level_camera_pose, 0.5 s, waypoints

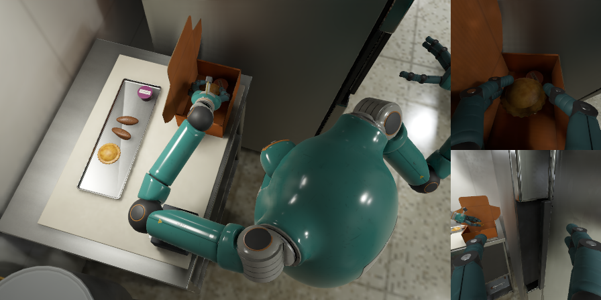R 574 898 675, -77 7 63, 63 0 77, 126, tips 0 -75 146, 12 74 147, -12 74 147. L -39 1053 668, 9 59 80, 98 10 -19, 57, tips 0 37 145, 12 -28 146, -12 -46 147. Base. Camera 1186, 1 92 39, 100 -1 0
R643725419423507563563500577126t500500500i500500500m500500500 L490763417509559580598510481057t500500500i500500500m500500500 B500500500

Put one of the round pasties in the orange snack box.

L491778420509559580598510481042t500493499m500511500
